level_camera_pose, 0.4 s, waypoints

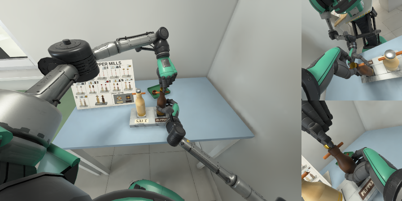R 56 415 394, -56 35 75, 79 -5 61, 47, tips 15 14 124, 21 75 125, 4 75 125, -13 71 122, -28 90 109. L 50 304 396, 1 100 0, -25 0 97, 9, tips 16 -30 124, 15 -65 125, 6 -45 63, -11 -42 56, -22 -41 51. Base. Head 21 40. Camera 529, -2 70 72, 100 3 0
R514604348444535575579495561047t500500500i500500500m500500500r500500500l500500500 L513576349501600500475500597009t500500500i500500500m500500500r500500500l500500500 B500500500 E500500

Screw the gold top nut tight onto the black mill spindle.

R514604349444535575579495561032t497518497i500488497m500495499r500496499 L512576349499600500494500600000t501485496i502513496l501501501
